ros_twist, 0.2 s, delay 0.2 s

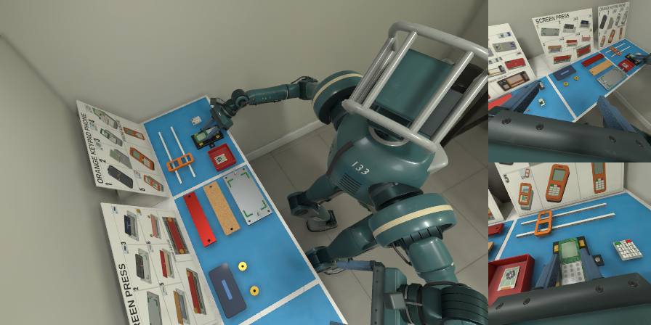R 514 -418 36, 82 20 -53, 25 -97 1, 40. L 279 323 331, 71 -35 -62, -49 -87 -8, 110. Base. Camera 430 344 988, -4 -51 -86, -97 22 -9

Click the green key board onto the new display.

right_twist: {linear: {x: 0.009, y: 0.005, z: 0.037}, angular: {x: 0.00, y: 0.00, z: 0.00}}
right_gripper: {position: 0.028}
left_twist: {linear: {x: 0.000, y: 0.000, z: 0.000}, angular: {x: 0.00, y: 0.00, z: 0.00}}
left_gripper: {position: 0.110}
cmd_vel: {linear: {x: 0.000, y: 0.000}, angular: {z: 0.00}}
